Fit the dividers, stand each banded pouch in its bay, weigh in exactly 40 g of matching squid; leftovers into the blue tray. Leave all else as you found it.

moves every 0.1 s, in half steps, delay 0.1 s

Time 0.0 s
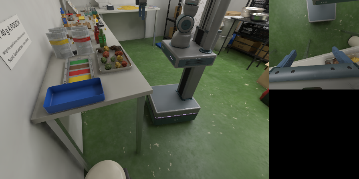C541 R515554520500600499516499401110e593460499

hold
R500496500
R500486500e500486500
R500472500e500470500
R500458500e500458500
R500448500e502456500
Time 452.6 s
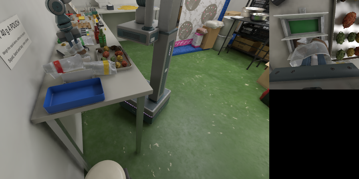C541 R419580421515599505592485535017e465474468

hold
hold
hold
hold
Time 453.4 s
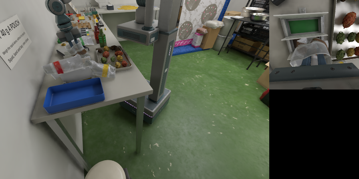C541 R420580421515599505592485535017e465474468

hold
hold
hold
hold
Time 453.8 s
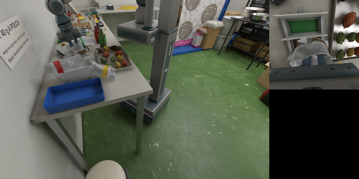C541 R420580421515599505592484535017e465474468

hold
hold
hold
hold
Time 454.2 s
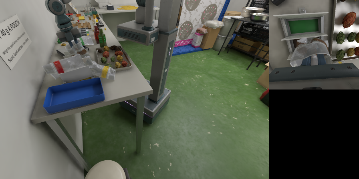C541 R420580421515599505592485535017e465474468

hold
hold
hold
hold
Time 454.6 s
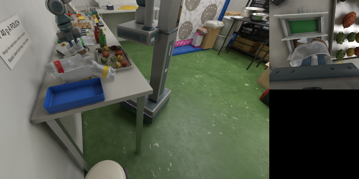C541 R420580421515599505592485535017e465474468

hold
hold
hold
hold
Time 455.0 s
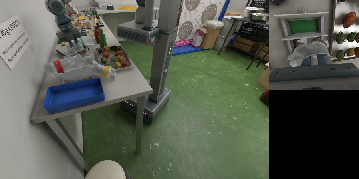C541 R420580421515599505592484535017e465474468

hold
hold
hold
hold
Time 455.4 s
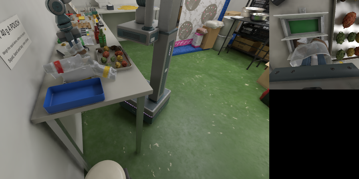C541 R420580421515599505592485535017e465474468

hold
hold
hold
hold
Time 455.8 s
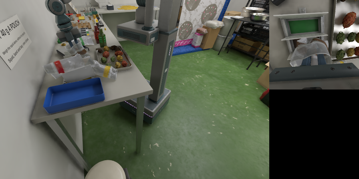C541 R420580421515599505592485535017e465474468

hold
hold
hold
hold
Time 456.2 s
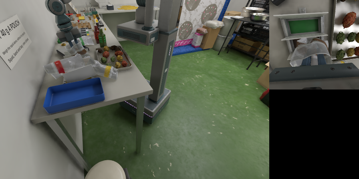C541 R420580421515599505592485535017e465474468

hold
hold
hold
hold
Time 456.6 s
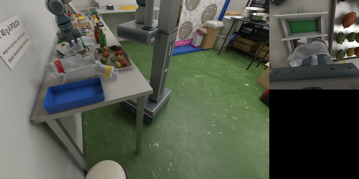C541 R420580421515599505592484535017e465474468

hold
hold
hold
hold
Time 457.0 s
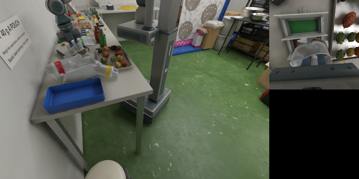C541 R420580421515599505592485535017e465474468

hold
hold
R500494500
R496476499
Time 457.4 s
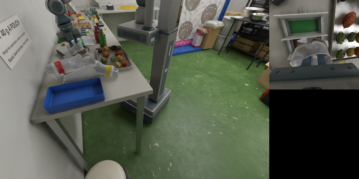C541 R420580421515599505592485535017e465474468

R494454498e510482503
R492442498
R492440498
R492442498
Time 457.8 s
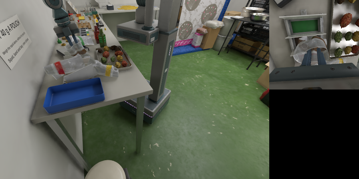C541 R418572420515599505592485535017e467471469

R492444498500496500500
R495452497497484503500
R495464497496472507500
R495468497494464509500
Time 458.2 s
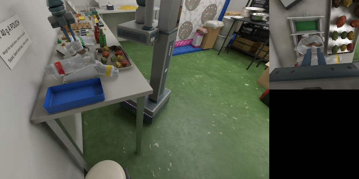C541 R417562420514599505592485537017e468467471

R497470495494462509500
R495468497494462509500
R495468497493464511500
R495468495493464511500
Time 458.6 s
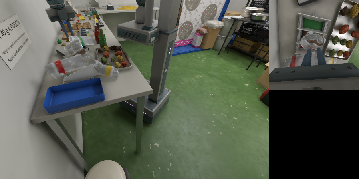C541 R416555419506600503578493562017e470462474

R497472497494466509500
R497482497e509490504
R498494499499492502500
hold
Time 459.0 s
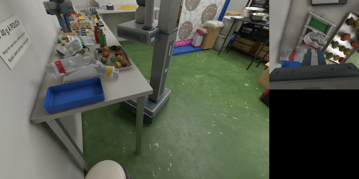C541 R415550418500600499563500578017e472458477

hold
hold
hold
hold
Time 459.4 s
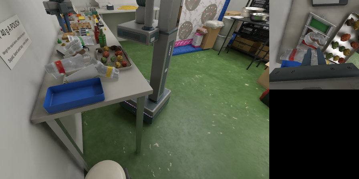C541 R415550418500600500562500578017e472459476

R499500502
hold
hold
hold
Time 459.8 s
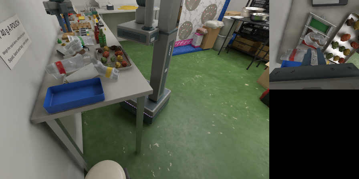C541 R415550418500600500563500578017e472459476

hold
hold
hold
hold
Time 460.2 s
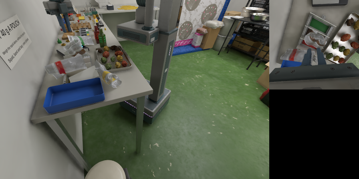C541 R415550418500600500563500578017e472459476

hold
hold
hold
hold
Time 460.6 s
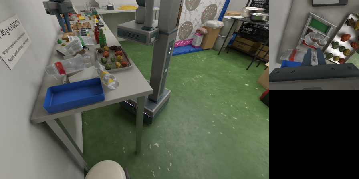C541 R415550418500600500563500578017e472459476

hold
hold
hold
hold
hold
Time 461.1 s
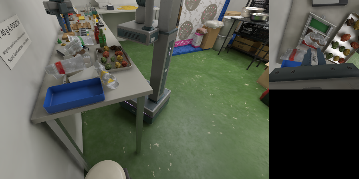C541 R415550418500600500563500578017e472459476

hold
hold
hold
hold
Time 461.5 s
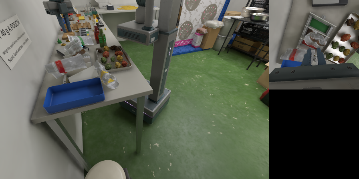C541 R415550418500600500563500578017e472459476

hold
hold
hold
hold
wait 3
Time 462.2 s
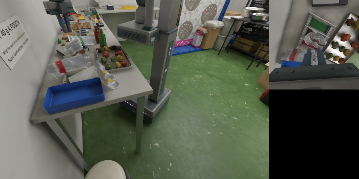C541 R415550418500600500563500578017e472459476

hold
hold
hold
hold
hold
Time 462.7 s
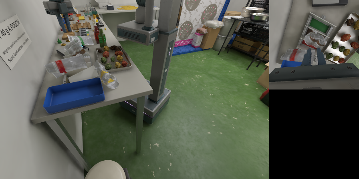C541 R415550418500600500563500578017e472459476

hold
hold
hold
hold
